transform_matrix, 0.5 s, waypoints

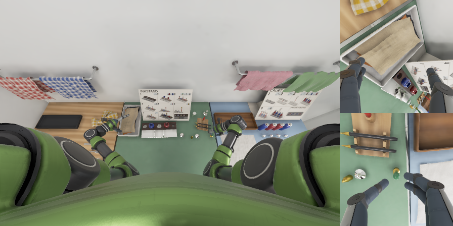R 364 -353 83, 0 0 -100, 1 -100 0, 33, tips 0 -25 146, 12 24 147, -12 24 147. L 435 369 127, 47 -31 -83, 64 -53 56, 126, tips 0 75 145, 12 -74 147, -12 -74 147. Base. Head 0 63. Camera 96 0 959, 46 0 -89, 0 -100 0
right matrix: 1.000 0.007 0.003 0.364 0.007 -1.000 0.000 -0.353 0.003 0.000 -1.000 0.083; gripper: 0.033; thumb: 0.000 -0.025 0.146; index: 0.012 0.024 0.147; middle: -0.012 0.024 0.147
left matrix: 0.614 0.638 0.466 0.435 0.788 -0.529 -0.315 0.369 0.045 0.560 -0.827 0.127; gripper: 0.126; thumb: 0.000 0.075 0.145; index: 0.012 -0.074 0.147; middle: -0.012 -0.074 0.147
base: 0.000 0.000 0.000
head: 0.002 1.093

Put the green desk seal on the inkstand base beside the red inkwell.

right matrix: 1.000 -0.002 -0.007 0.365 -0.002 -1.000 -0.001 -0.350 -0.007 0.001 -1.000 0.051; gripper: 0.032
left matrix: 0.614 0.638 0.465 0.435 0.788 -0.529 -0.315 0.369 0.045 0.560 -0.827 0.127; index: 0.012 -0.073 0.146
